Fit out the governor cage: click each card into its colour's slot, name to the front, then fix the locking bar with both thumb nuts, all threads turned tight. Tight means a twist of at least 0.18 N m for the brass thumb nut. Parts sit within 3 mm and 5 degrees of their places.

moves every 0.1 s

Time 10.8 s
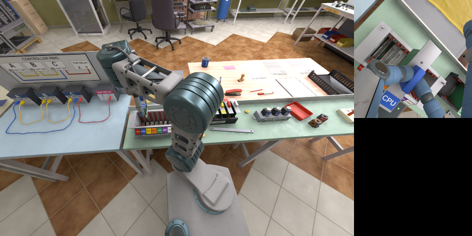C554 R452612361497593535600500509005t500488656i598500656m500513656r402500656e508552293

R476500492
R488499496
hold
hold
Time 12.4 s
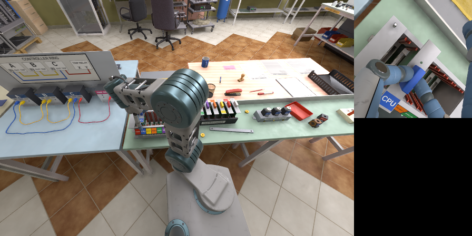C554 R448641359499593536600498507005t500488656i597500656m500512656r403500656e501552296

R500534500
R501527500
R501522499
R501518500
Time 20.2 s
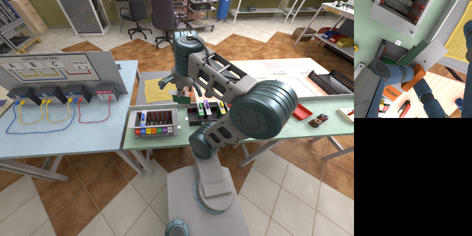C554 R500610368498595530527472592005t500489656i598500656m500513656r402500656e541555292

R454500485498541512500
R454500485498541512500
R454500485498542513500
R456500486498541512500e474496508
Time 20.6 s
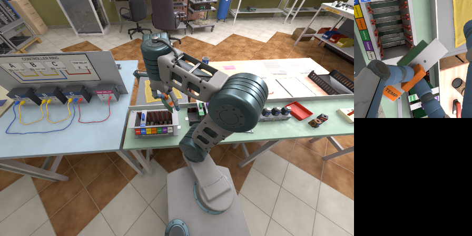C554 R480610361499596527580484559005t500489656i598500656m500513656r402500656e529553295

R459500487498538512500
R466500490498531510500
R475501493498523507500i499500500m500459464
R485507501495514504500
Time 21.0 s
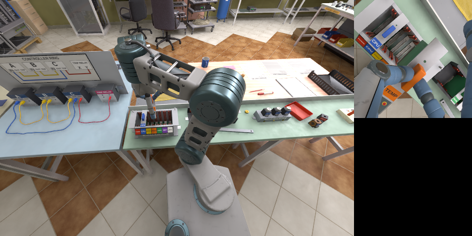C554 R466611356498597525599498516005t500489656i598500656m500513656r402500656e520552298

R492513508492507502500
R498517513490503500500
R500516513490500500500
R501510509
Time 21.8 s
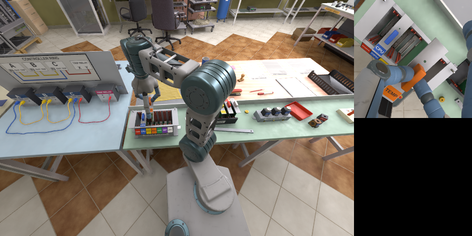C554 R463618361499599511600500509005t500489656i597500656m500513656r402500656e516552305

R500500500
R501501499
R501509500500501499500
R500518500501501498500
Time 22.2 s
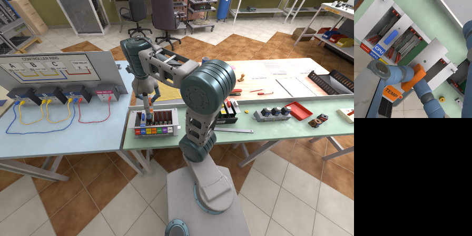C554 R463620361500599511600499509005t500489656i597500656m500513656r402500656e516552306

R500525500
R500529499
R501535500
R500541500
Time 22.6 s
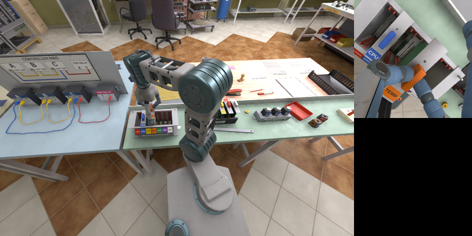C554 R463633361501599512600498508005t500489656i597500656m500513656r402500656e515552307

R500541500t500526482m500458463
R500535500
R501528500
R501522500
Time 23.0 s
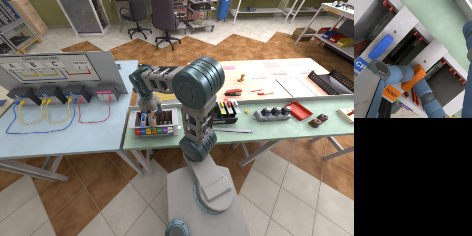C554 R463649361501599511600498508005t500489656i597500656m500513656r402500656e511553310

R500518500500500500500
R501519499
R500517500t500528480m500460466
hold
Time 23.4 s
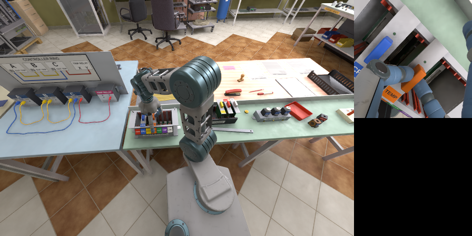C554 R462652361500599513600499508004t500489655i597500656m500513656r402500656e509553312

hold
hold
R502510500t500514492m500477486
R502506500t500499500m500499500
R501503500t500498500m500502500
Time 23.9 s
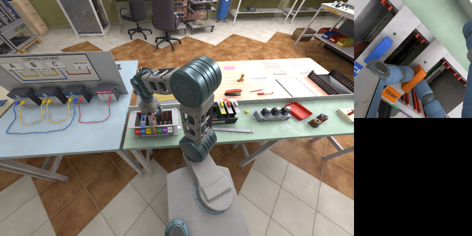C554 R463651361501599512600498508006t500488655i597500656m500514656r402500656e510553311

R501499500t500497500m500504500
R501489500m500503500
R501479500
R503471500500497500500m500499500
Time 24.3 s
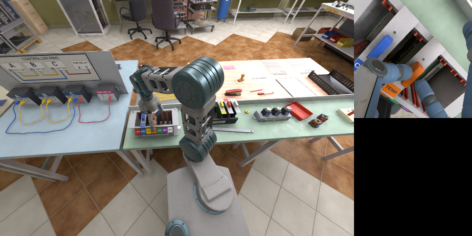C554 R463647361501599511600498508013t500485655i597500656m500517656r402500656e511552310

R506469501500493499500t500497501i511500494m500501501r489500494
R513475504500487498500t500496501i518500490m500502501r482500490
R520485506500480497500t500496501m500503501r482500489
R529493508500470496500t500497501i514500491m500503501r485500489
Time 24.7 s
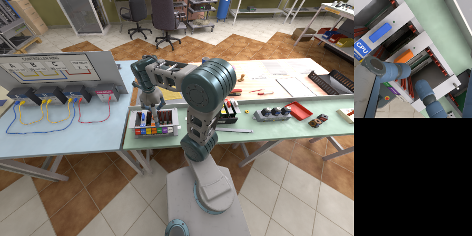C554 R468637362501599512596496527017t500482656i612500648m500518657r387500648e518552307

R536497510500462495500t500498501i511500491e528500500
R542499512500456495500i509500493r494500494
R546499513500452495500r495500496
R547499513501450494500i503500497
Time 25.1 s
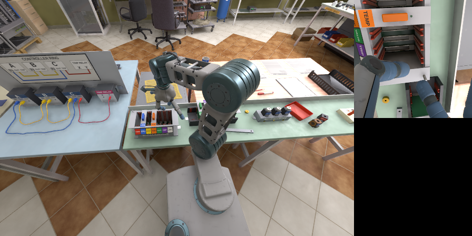C554 R485636367500599513561490579021t500480657i622500640m500520657r378500640e531552306

R547498513501449494500
R547499513500449494500
R547500514498449495500
R546501514497450497500
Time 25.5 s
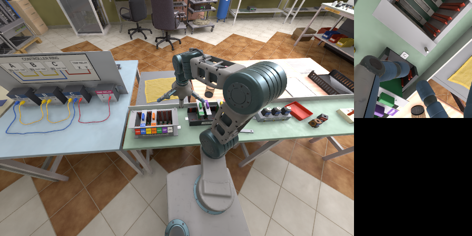C554 R506635374498599512489487599021t500480657i624500638m500520657r376500638e542552306

R547502514495450498500
R547503514494450498500
R546503515494450498500
R546503514495450499500
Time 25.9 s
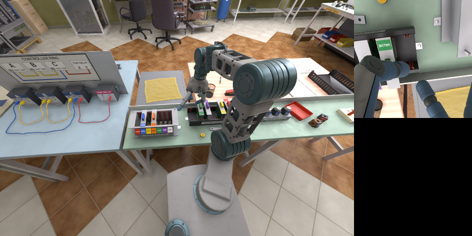C554 R525636380495600501425495565021t500480657i624500638m500520657r376500638e550552312

R544503513495452499500
R539503512495458498500
R531503510496465498500
R522506507497474499500
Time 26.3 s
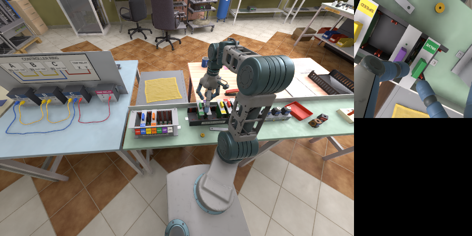C554 R542637385498600491400499508021t500480657i624500638m500520657r376500638e555555321

R515511504498483499500
R508516502499491499500
R502517501500496499500
R500511500
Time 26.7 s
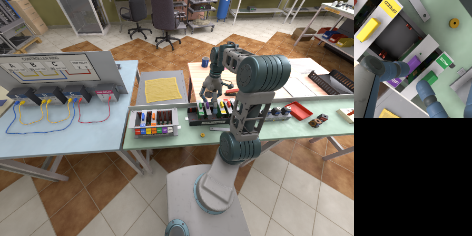C554 R547643386501599489400500491021t500480657i624500638m500520657r376500638e556556325

R500504500
hold
hold
R500508500
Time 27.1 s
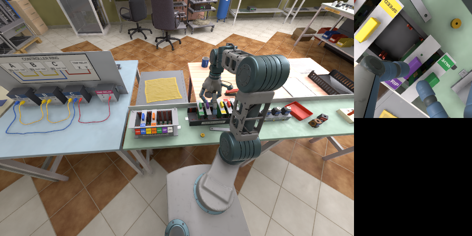C554 R547645386501599489400500491021t500480657i624500638m500520657r376500638e555556325

R500516500t500505500m500496500
R500519500
R500517500t500505500m500496500
R500510500t500505500m500495500
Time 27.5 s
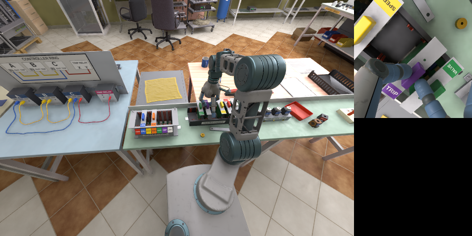C554 R547652386501599489400500491012t500485657i624500638m500516657r376500638e555557328

Rt500505500
Rt500501500m500498500
Rt500510493i499500501m500483490r502500501
Rt500521485i496500504m500467476r505500504
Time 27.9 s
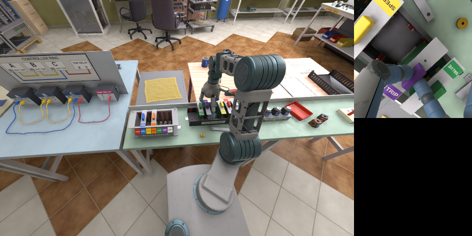C554 R547652386501599489400500491007t500488657i624500639m500514657r377500639e555558328

Rt500529478i493500506m500458463r507500506
R500498500t500528480i493500506m500459465r507500505
R500489500i493500506r507500505
R500477500t500527481i493500505r507500505
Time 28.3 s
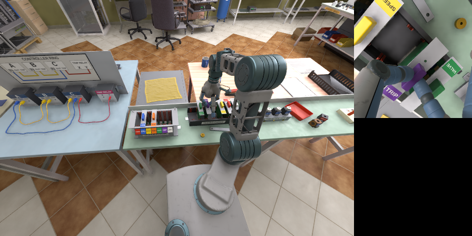C554 R547649386501599489400500491005t500489656i615500646m500513656r385500645e555557327

R500463499502500500500i493500505r507500505
R500452498504500500500i494500504r507500505
R500446493512500501500i493500504r507500504
R500445490519500502500i494500504r507500504
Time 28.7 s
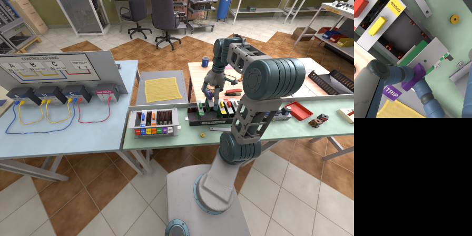C554 R547629384500600502400500491005t500489656i607500651m500513656r393500651e557553315

R501448487522500502500i494500503r508500504e516493439
R500455489520502502500i495500503
R496467491515507503500r506500503
R490478493509513504500i496500502
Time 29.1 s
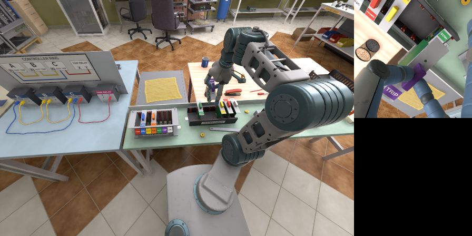C554 R546612381497596529400498498005t500489656i602500654m500513656r401500655e563552293

R482490494504521506500
R476497494500529509500
R471500493499536512500
R468500492499539513500i498500501
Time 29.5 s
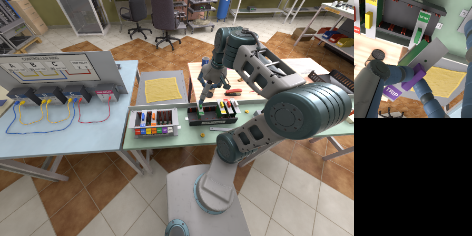C554 R535610378497595531411484543005t500489656i599500655m500513656r402500655e562553290

R466500491499540513500
R466500491498541513500
R467500491498541514500
R467500492499541514500
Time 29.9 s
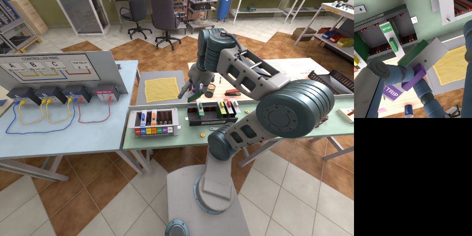C554 R521610374497595531456471585005t500489656i598500656m500513656r402500655e558554292

R467500491499541513500
R467500489499541513500e490500510
R467500488499541513500
R468500487499541512500
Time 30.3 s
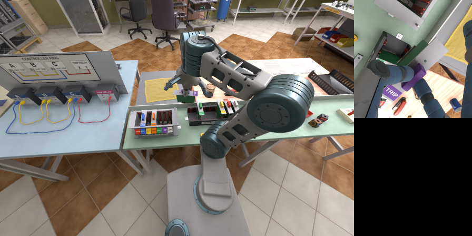C554 R507610369498595531519470594005t500489656i598500656m500513656r402500655e553554296

R467500487498541512500
R466500486498541512500
R468500486499542512500
R468500486499541512500
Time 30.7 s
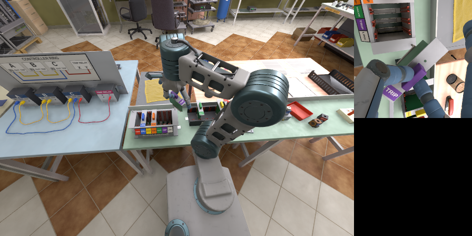C554 R493610363500596529574481564005t500489656i598500656m500513656r402500655e544553299

R468500487499540511500
R470500488499538511500
R475500490499532509500
R482502494498524507500
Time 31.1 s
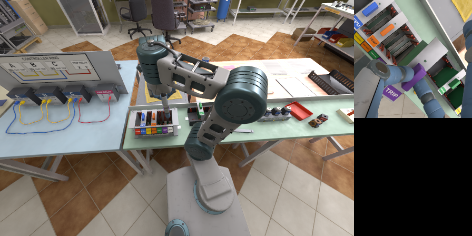C554 R481611358501596527598494519005t500489656i598500656m500513656r402500655e534553300

R489508501495514504500
R494513509492507502500t500526482m500459464
R498516513490503500500
R500516513490501500500
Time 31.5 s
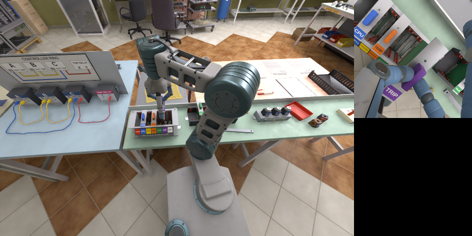C554 R478617361502599515600497509005t500489656i598500656m500513656r402500655e529552303

R501510508494499500500
hold
R501500500
R500500500500500501500
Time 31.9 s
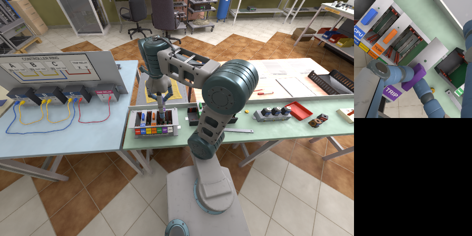C554 R478619362502599512600497510005t500489656i598500656m500513656r402500655e529552306

hold
hold
R501509500499501500500
R502519501498501501500
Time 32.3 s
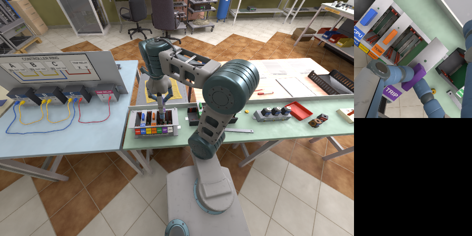C554 R479621362501599511600498508005t500489656i598500656m500513656r402500655e529552306

R502525501
R501528500
R500535499
R500541500
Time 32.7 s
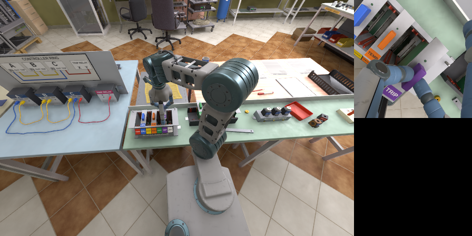C554 R479635362501600510600498508005t500489656i598500656m500513656r402500655e529552307

R500540500e495500511
R500535499
R501527500
R500521500
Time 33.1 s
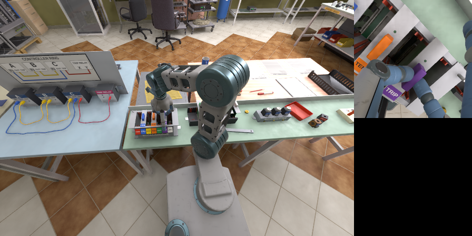C554 R479649362501600510600499508005t500489656i598500656m500513656r402500655e526552312

R500518500
R501519500
R501516501t500527480m500460466
R501515501
hold
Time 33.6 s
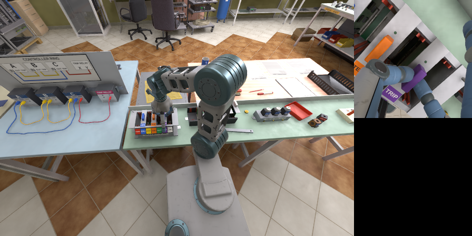C554 R478652363500599511600499508004t500489654i598500656m500513655r402500655e524552313

hold
R501510501t500520487m500468477
R501505501t500507496m500488494
R501503501t500499500m500501500
R501499501t500498500m500503500
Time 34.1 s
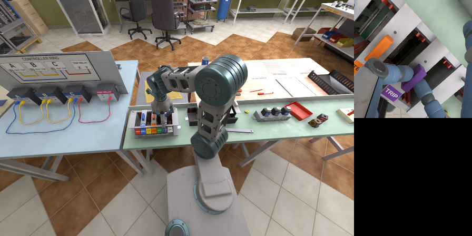C554 R478651362500600510600499508008t500487655i598500656m500514655r402500655e525552312

R501490501
R501480501
R504472501
R508470502501500500500t500498501i509500495m500501501r491500496
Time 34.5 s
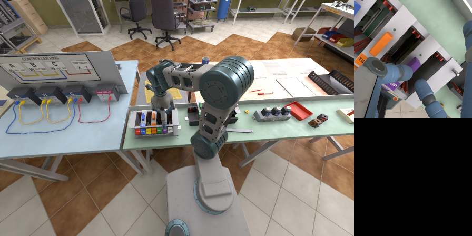C554 R480642362500599510600499508011t500486655i598500656m500516655r402500655e527552310

R515476506502500500500t500496502i515500491m500503502r486500492
R523485508503500500500t500495502i516500490m500504502r485500491
R534494513504500500500t500496501i514500490r486500490
R544499516506500500500t500497501i512500491r487500490
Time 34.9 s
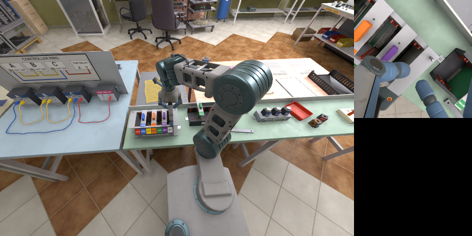C554 R491637367500599515600499509019t500481657i615500645m500519657r385500645e535552305

R554501519507500501500i510500492r490500492
R559501520508500501500m500501500
R560501521509500501500r496500497e529502485
R558502521508500500500
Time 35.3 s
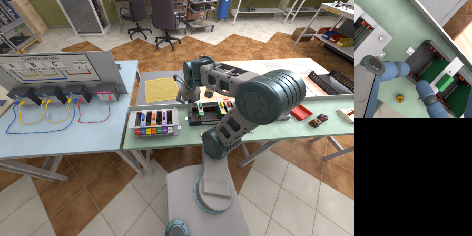C554 R516637377498596527600500509021t500480657i623500639m500520657r376500638e547552299

R553502519507500500500i501500499
R543502516506500500500
R532506511505500500500
R523512508504500500500
